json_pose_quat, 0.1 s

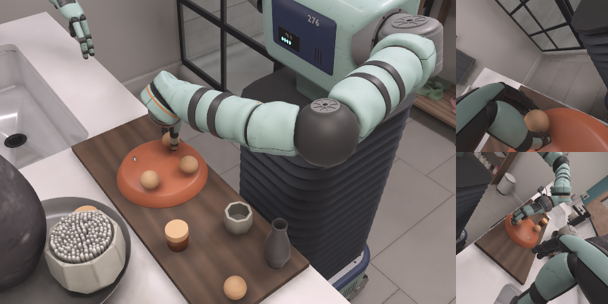R 481 -298 196, 0 0 -100, 7 100 0, 81, tips 13 -10 103, 18 89 104, 3 90 105. L 420 -45 61, 0 1 -100, 35 94 1, 30, tips 13 -17 105, 18 -60 105, 3 -60 105. Base. Camera 771 604 696, -45 -58 -68, -79 61 0
{"right": {"position": [0.481, -0.298, 0.196], "rotation": [0.001, 0.034, 0.999, -0.001], "gripper": 0.081, "thumb": [0.013, -0.010, 0.103], "index": [0.018, 0.089, 0.104], "middle": [0.003, 0.090, 0.105]}, "left": {"position": [0.420, -0.045, 0.061], "rotation": [0.001, 0.177, 0.984, 0.004], "gripper": 0.030, "thumb": [0.013, -0.017, 0.105], "index": [0.018, -0.060, 0.105], "middle": [0.003, -0.060, 0.105]}, "base": [0.000, 0.000, 0.000]}

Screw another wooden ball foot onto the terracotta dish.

{"left": {"position": [0.420, -0.045, 0.060], "rotation": [0.001, 0.382, 0.924, 0.004], "gripper": 0.015, "thumb": [0.014, -0.033, 0.101], "index": [0.017, -0.049, 0.102], "middle": [0.003, -0.054, 0.103]}}
